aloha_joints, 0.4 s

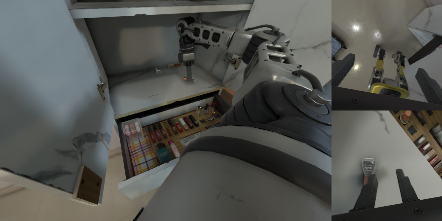R joints 104 82 -100 79 -91 107 -39, 348 -555 1019, -22 -2 -97, -56 82 11, 34. L joints 138 36 -101 89 -51 107 -119, 385 165 1270, 0 -2 -100, 9 -100 2, 110. Torso joints 438. Base. Head -50 45. Camera 92 -62 1314, 45 -54 -71, -77 -64 0
[2.408, 0.636, -1.758, 1.561, -0.882, 1.876, -2.078, 1.00, 1.815, 1.438, -1.749, 1.386, -1.589, 1.862, -0.674, 0.31, 0.438, 0.000, 0.000, 0.000, -0.874, 0.785]

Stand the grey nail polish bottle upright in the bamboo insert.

[2.408, 0.637, -1.758, 1.562, -0.882, 1.875, -2.077, 1.00, 1.791, 1.294, -1.807, 1.148, -1.610, 1.809, -0.440, 0.31, 0.439, 0.000, 0.000, 0.000, -0.872, 0.785]
